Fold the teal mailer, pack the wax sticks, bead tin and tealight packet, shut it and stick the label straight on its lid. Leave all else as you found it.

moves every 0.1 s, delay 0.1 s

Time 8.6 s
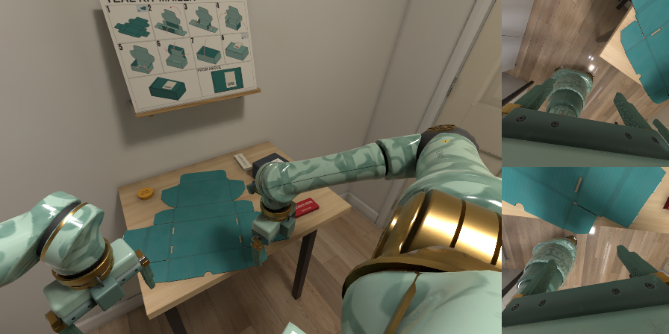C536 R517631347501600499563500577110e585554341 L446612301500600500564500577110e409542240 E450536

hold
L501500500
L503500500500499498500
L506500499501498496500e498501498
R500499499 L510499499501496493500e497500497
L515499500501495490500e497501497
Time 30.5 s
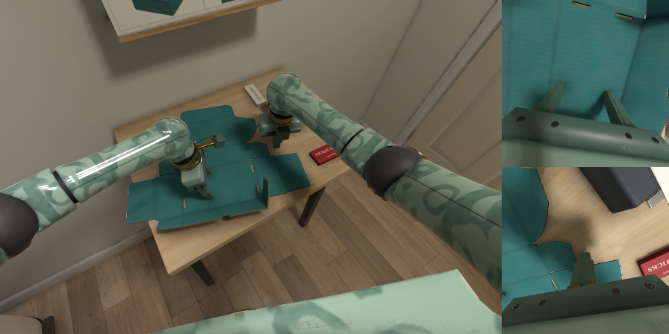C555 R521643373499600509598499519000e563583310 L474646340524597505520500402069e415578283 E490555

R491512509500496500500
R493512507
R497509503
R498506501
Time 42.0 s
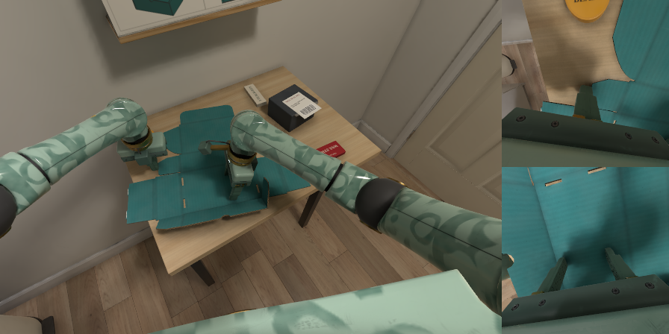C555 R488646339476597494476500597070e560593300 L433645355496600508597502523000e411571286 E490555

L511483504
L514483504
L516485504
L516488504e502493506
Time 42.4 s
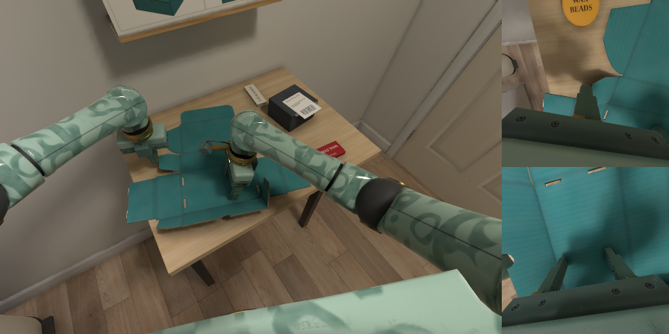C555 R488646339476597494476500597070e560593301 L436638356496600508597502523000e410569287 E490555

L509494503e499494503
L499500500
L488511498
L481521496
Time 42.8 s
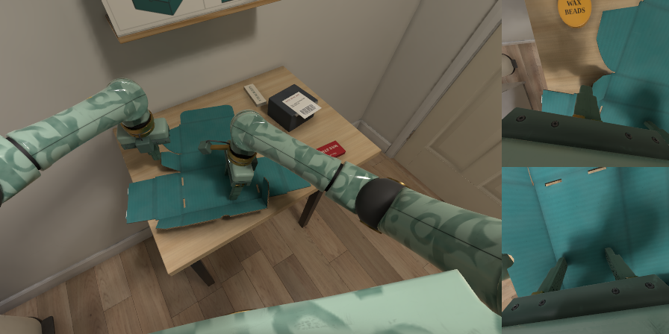C555 R488646339476597494476500597070e559593300 L437635356497600508597502522000e409566288 E490555

L484525497
L492525499
L501516502
L505506502
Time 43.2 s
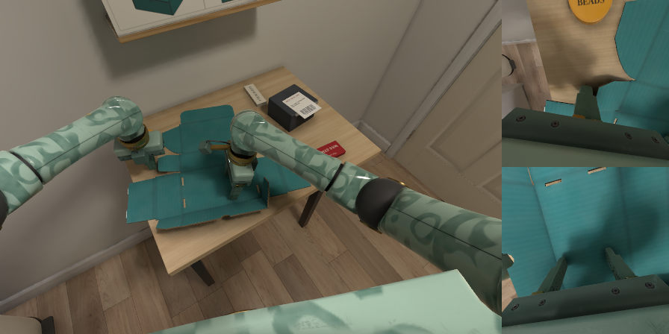C555 R488646339476597494476500597070e560593300 L432646355497600508597501522000e409570285 E490555

L506498502
L504494502
L505489503
L507485503
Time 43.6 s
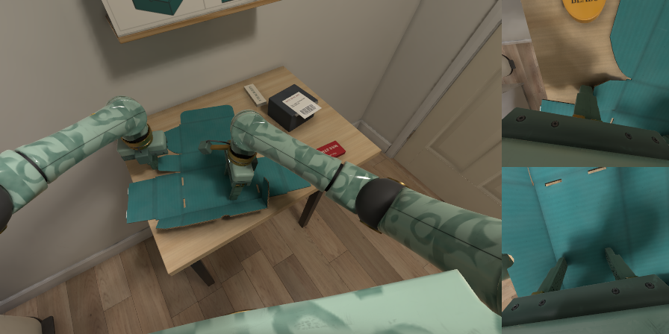C555 R488646339476597494476500597070e560593300 L434644355497600508597501522000e410571286 E490555

L510484504
L512484504
L515486505
L517490505
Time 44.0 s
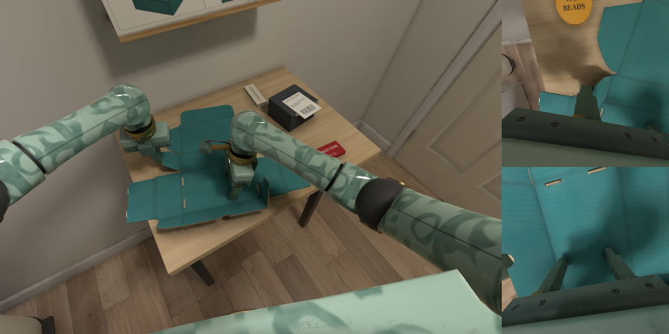C555 R488646339476597494476500597070e560593300 L438637356497600508597501522000e410568287 E490555

L519494506
L521497506500500499500
L522501506500500498500
L522505506501500496500
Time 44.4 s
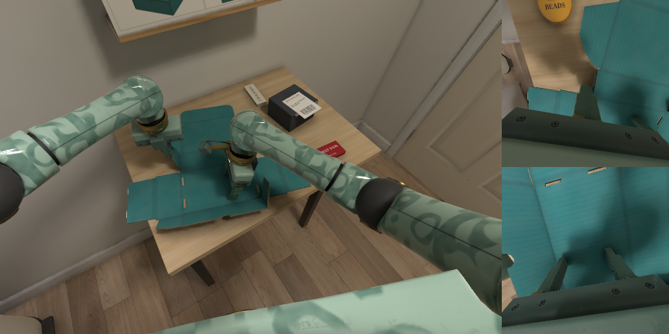C555 R488646339476597494476500597070e559593300 L447634358498600508597500523000e415567290 E490555

L521509505501500495500
L518512505501500495500
L516515505501500494500
L513517504501500495500
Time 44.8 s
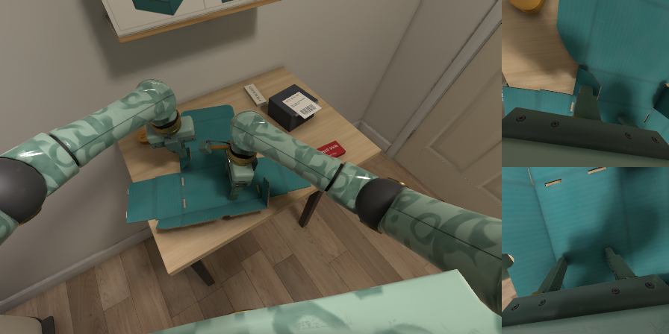C555 R488646339476597494476500597070e560593300 L455638360505599510597493523000e421569292 E490555

L508517503501500496500
L505514502501500496500
L502510502
L501506501
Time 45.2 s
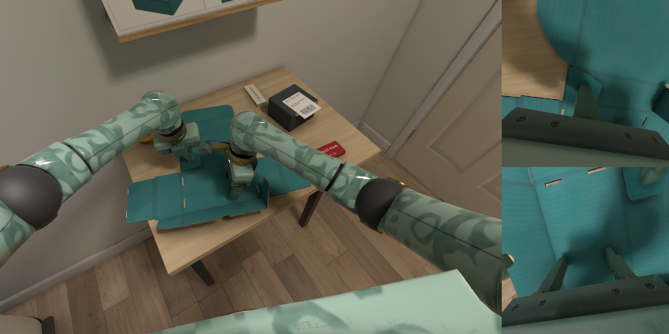C555 R488646339476597494476500597070e560593300 L459644361511599511597487523000e424572291 E490555

hold
hold
R502515499 L496498515503500505500
L491494528507499510500
R502513499 L487493531507499511500
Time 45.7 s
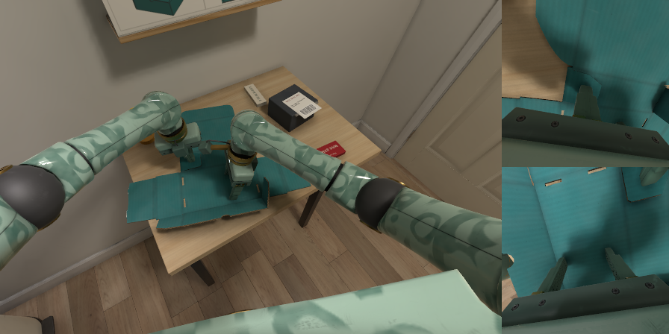C555 R488646340476597494476500597070e559593301 L458644363508599513597489522000e427571292 E490555

R501510499 L483494525506500509500
R501509499 L479500513504500506500
L478505503
L487502496
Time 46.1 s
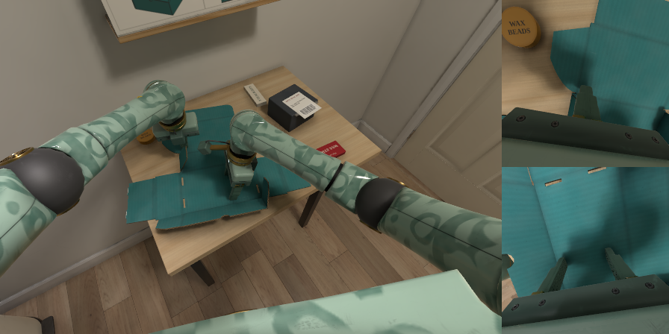C555 R488646339476597494476500597070e559593300 L451642373496598521597500522000e433568295 E490555

L497496493
L501494493
L501494494e487496498
L501492495500500500500
